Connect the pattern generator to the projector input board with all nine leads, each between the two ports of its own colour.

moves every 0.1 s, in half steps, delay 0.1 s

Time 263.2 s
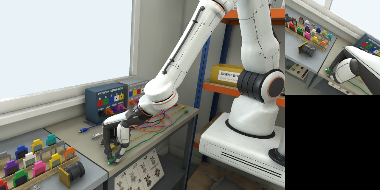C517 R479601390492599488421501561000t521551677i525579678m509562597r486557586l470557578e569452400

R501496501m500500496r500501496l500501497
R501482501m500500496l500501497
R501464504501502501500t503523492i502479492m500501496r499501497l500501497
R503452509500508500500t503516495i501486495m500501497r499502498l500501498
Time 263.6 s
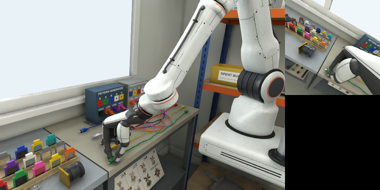C517 R479600390491599489421500561000t521551677i525580678m509562592r486558582l469559574e570452400

R502452517500514500500t503512496i500489496m500502498
R503460527500522500500t503515495i501486495m500501499r500502499
R504468534500528500500t503518494i502484494
R503470538500532500500t503520493i503481493
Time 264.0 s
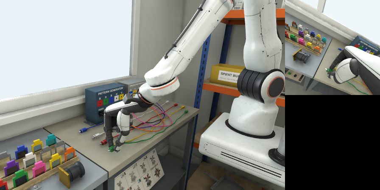C517 R479590394490599490428500570001t521550677i523580678m509564589r486560580l469560572e578448402

R503468541500536500500t504523493i504479492
R504466543500536500500t504525492i504477491
R506468541500536500500t504526491i505475490
R503468541500536500500i504475490
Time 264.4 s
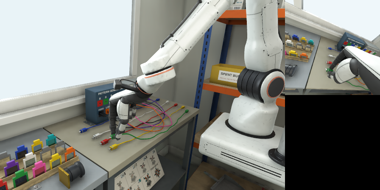C517 R480583403487599492449500586000t521551677i523580678m509564589r486561580l469560572e580447404

R503470541501536499500
R503472544501534499500
R503476544501534501500
R503480544501536501500
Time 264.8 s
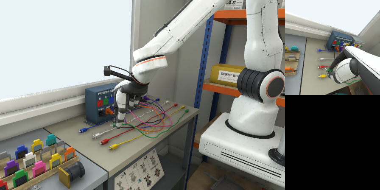C517 R480577412485599496474500596000t521551677i523580678m509564589r486561580l469560572e580447405

R503482544500536500500
R504486545500536500500
R503488547501536499500
R503490547501536499500
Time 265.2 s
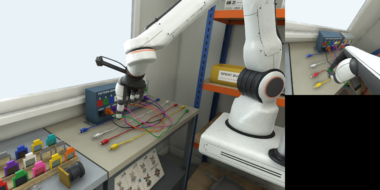C517 R481573422484599500501500600000t521551677i523580678m509564589r486561580l469560572e577448406

R501492548501536501500
R503494550501536501500
R503498550500534500500
R503502550500534500500
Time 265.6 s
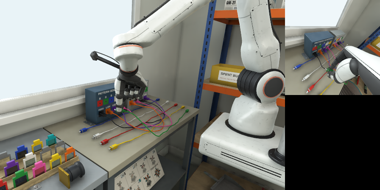C517 R481571433484599505528500596000t521551677i523580678m509564589r486561580l469560572e572450407

R504504548501536499500
R503504550503536500500
R501504545501532501500
R503504538500526500500
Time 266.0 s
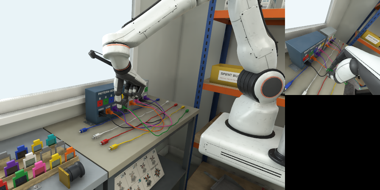C517 R481572444486599509554499584000t521551677i523580678m509564589r486561580l469560572e564454410

R503502530500520500500
R504500521501514501500
R502500511501508501500
Rt504522492i504478491
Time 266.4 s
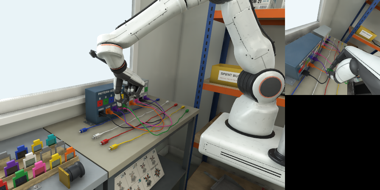C517 R481573451488599512567500574000t521551677i523580678m509564589r486561580l469560572e559456413

Rt503515496i502485495r499501499
Rt503512497i502488496
hold
hold
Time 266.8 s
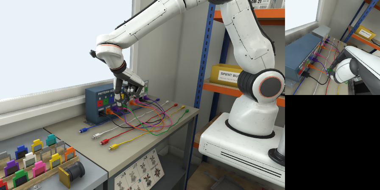C517 R481573451488598512568499574000t522550677i523580678m509564589r485561579l469560572e559457413

Rt502513496
hold
hold
R496500507
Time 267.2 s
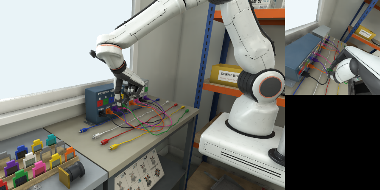C517 R481573451488598512567499574001t522550677i523580678m509564589r485561579l469560572e559457413

R487502515
R475506523
R464508528500498500500
R461508531t501514496i502486495
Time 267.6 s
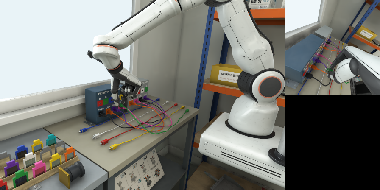C517 R477574455488599512567499574001t522550677i523580678m509564589r485561579l469560572e556458414

R466508529t501516495i502484494
R475506523t502519494i503482493
R484502515t503521493i504479492
Rt503519494i503481493
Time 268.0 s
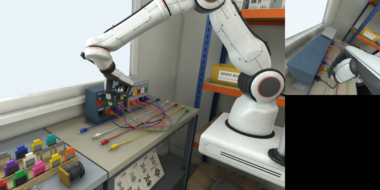C517 R469576461488599512567499574000t521551677i523580678m509564589r485561579l469560572e550464417

R501498501t502512496i501488496
hold
hold
hold
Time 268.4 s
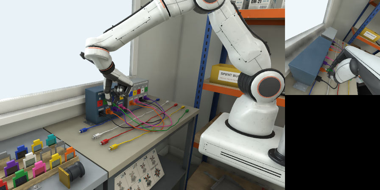C517 R469576461488599512567499574001t521550677i523580678m509564589r485561579l469560572e549464417

R494498508
R485496514
R484496515
R488496514
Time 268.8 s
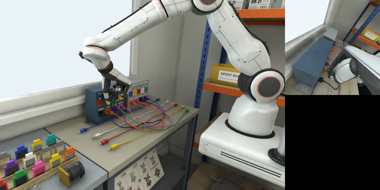C517 R466576463488599512567499574001t521550677i523580678m509564589r485561579l469560572e548465418

R493498510
R493498507
R494498505
R497498506
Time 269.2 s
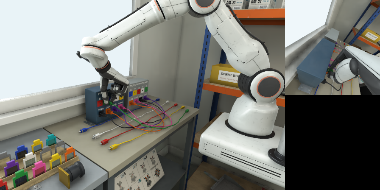C517 R464576465488599512567499574001t521550677i523580678m509564589r485561579l469560572e546467419

hold
R500498503t502515496i502485495
Rt502517495i503483494
Rt503520494i504480493
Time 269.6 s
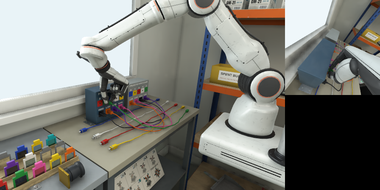C517 R464576465488599512567499574000t521551677i523580678m509564589r485561579l469560572e545467419

Rt503522493i504478491
Rt504524492i504475490
Rt504524491i504474489
Rt504525491
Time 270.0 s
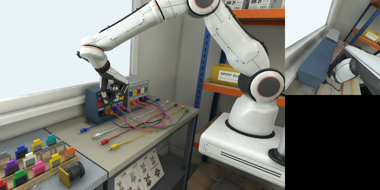C517 R464576465488599512567499574000t521551677i523580678m509564589r485561579l469560572e545467419

R500496503501504501500
R500496503503508503500
R497498503501508504500
R496498504501506504500
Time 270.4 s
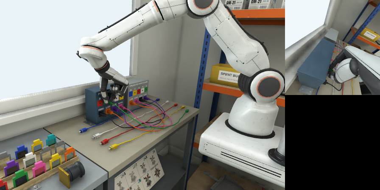C517 R464576466488598513570499572000t520552677i524580678m509564589r485561579l469560572e545468419

R497496506503506503500
R497496506501504501500
hold
Rt507524492
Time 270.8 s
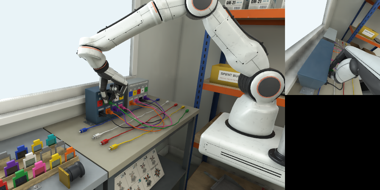C517 R463576466487598514573499569000t519552676i524580678m509564589r485561579l469560572e544469419

hold
hold
R496496504503504503500
R496498504503508503500
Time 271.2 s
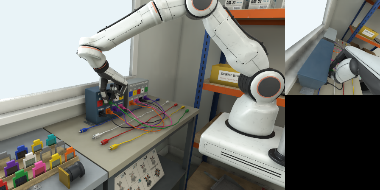C517 R463576466487598514573500568000t519552677i524580678m509564589r485561579l469560572e544469419

R496498504501510504500
R494498505503508506500
R493496507504506504500t508524492i503474489
R493496507503506503500
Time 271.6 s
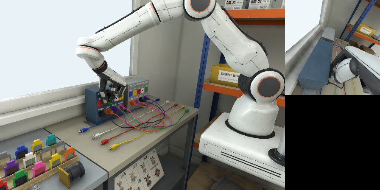C517 R463576466486598517577500563000t519552676i524580678m509564589r485561579l469560572e543470419

hold
hold
hold
R501498504t505512497i502487496
R503498503t500501500i500499500
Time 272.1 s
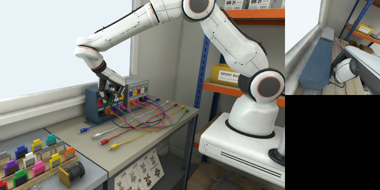C517 R462576466486597518579500562000t519552677i523580678m509564589r485561579l469560572e542471420

Rt500499500i500501500
R503496500t501499500i500501500
R512488495t501498499i500502499
R522476485t501498499i500502499
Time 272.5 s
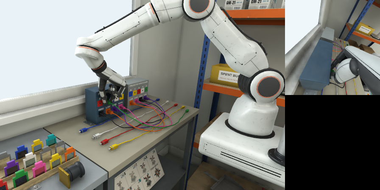C517 R462576466485597518579500562003t518549677i523582679m509564589r485561579l469560572e543470419

R535462476t500498500i499503500
R546454473500504500500t501499500m500498504r500498503l501498503
R564460489499512499500t502500500m500499505r500498505l500498505
R582474511499520499500m500498511r501497510l500497508
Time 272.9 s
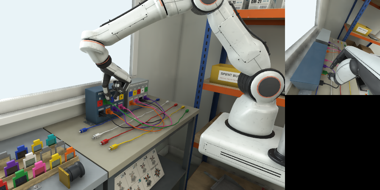C517 R470567462485597519580501560006t519547676i522585678m509563591r485560581l469559573e552462417

R591490533497528500500m499501507l500499505
R596498542496534498500m500500504r500500505l501500504
R597506546496536496500m500500503r500500503l501500502
R595512546497536497500m500500503r500500503l501500502
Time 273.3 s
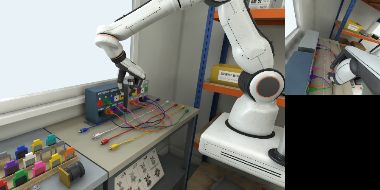C517 R490566469489598519591502542005t521548676i522585678m509563599r486558590l469557580e561456421

R592520546497536497500l500500502
R592526546497538497500m499500503r500499502l500500502
R592528546496538498500r500499502
R592528546496536498500m500500503l501499501
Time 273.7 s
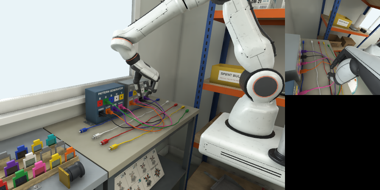C517 R508570477494598519598502519005t521548676i522585678m509563602r486558592l469557582e565454426

R590528544497536497500m500500502l501499501
R589530543497538497500
R590530544497536497500l500499501
R590530544497534497500
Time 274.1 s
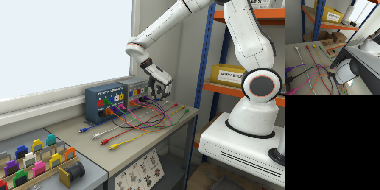C517 R528576487500598517600502490005t521548676i522585678m509562605r486557594l470556584e569454433

R592528543499534499500
R590528544499532499500
R592528546499528499500
R590528544499524499500
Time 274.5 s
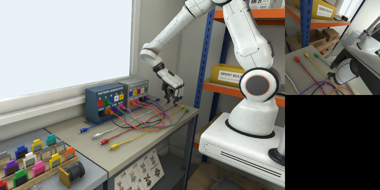C517 R548583497505599515594501465005t521548676i522585678m509562605r486557594l469555584e573455441

R578522537499520499500
R565518529499516499500
R546512523501510499500
R529508514501506499500
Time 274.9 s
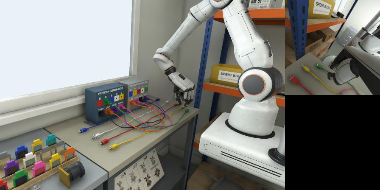C517 R566589505507599512587500450005t521548676i522585678m509562605r486557594l469555584e577456449

R513502505
hold
hold
hold
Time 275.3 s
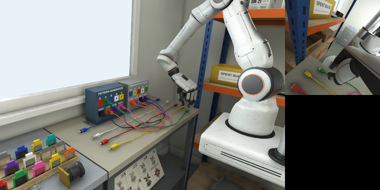C517 R569590507508599512585500448005t521548676i522585678m509562605r486557594l469555584e578457450

R501500499
hold
R504502504t501498501i500502500
R511508515
R519516523500502500500t501498500
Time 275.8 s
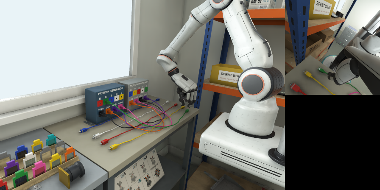C517 R570590507508599512585500448005t521547676i522585678m509562605r486557594l469555584e578457451

R523522531
R520526528500502500500
R511532515
R504530504
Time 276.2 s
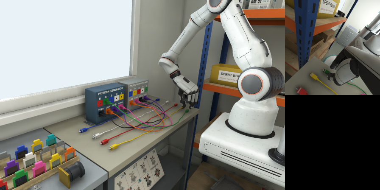C517 R574595513508599511585499447008t522545676i522587678m509562605r486557594l469555584e578460456

R501520499
R501514499
R501510499
R501506499
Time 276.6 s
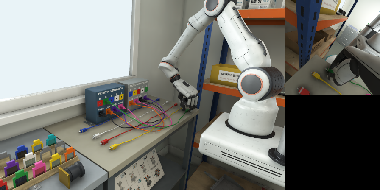C517 R574601514508599512585499447008t522545676i522587678m509562605r486557594l469555584e576463459

hold
Ri500501500
Ri499502500
hold
Rt499500501
hold
Rt500504500i501496500
Rt500505500i501495500
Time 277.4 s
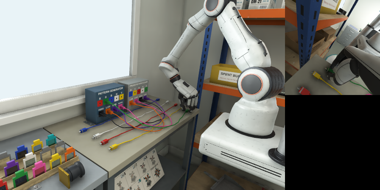C517 R574601514508599512585500447007t521546677i522587678m509562605r486557594l469555584e576463459

Rt500506500i501495500
Ri500495500
Rt500507499i500495500
Rt500508499i500499500
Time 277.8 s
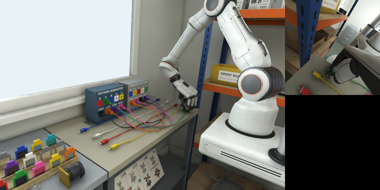C517 R574601514507599512585500447003t521548678i523582678m509562605r486557594l469555584e576463459

Rt501512497i501492497m500500499r500500498l501501499
Rt502520493i503483493m500499495r500500496l501501496
Rt503528490i505475490r500500496
Rm500500495r500500496l501501496
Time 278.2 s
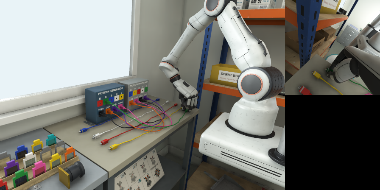C517 R574601514507599512585500447000t521550677i523580678m509562604r486557592l470556583e576463459

Rm500500495r500500496l501501496
Rr500500496
Ri501476490m500500496r500501496l500501497
Rm500500496r499501496l500501497
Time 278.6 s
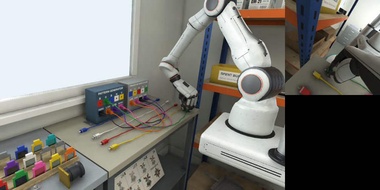C517 R574601514507599512585500447000t521551677i526580678m509562597r486557586l470557578e576463459

hold
Rm500500496r499501496l500501497
R502502496
R502490496t504527490m500501497r500502498l500501498
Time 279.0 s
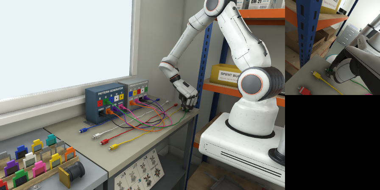C517 R574601514507599512585500447000t521551677i524580678m509562593r486558583l469558575e576463459

R502472496
R497454500500496500500t503522492i502480492m500502498r500502499l500501499
R492450500500490500500t503514496i501488496m500501498r499502498
R483454499501480499500
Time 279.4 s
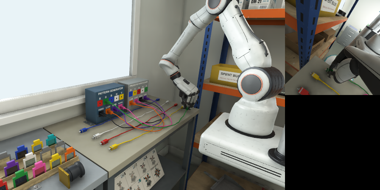C517 R574595514508599512585500448000t521551677i524580678m509563590r486559580l469560573e578460456

R477460499501474499500t503517495i502485495
R472462499501468499500t502520493i502482493
R470462500500466500500t502522492i503479492r500501500
R469462502500466500500t503524491i504477491
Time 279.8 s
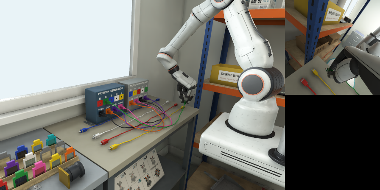C517 R569586514505599514594500465000t522551677i523581678m509564589r485561579l469560572e579456449

R469462502501466499500t503526491i504475490
R469464499501464499500
R469468499501466501500t503525491
R469472502501466501500
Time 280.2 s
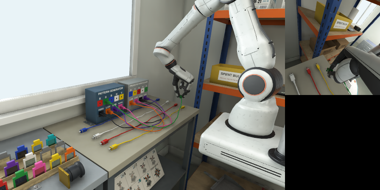C517 R561578515502599515600499492000t522552677i523581678m509564588r486561579l469560572e581452441

R467476503500466500500
R466480502501466499500
R466484502503464500500i504476490
R466488502501464501500t502524492i504477491
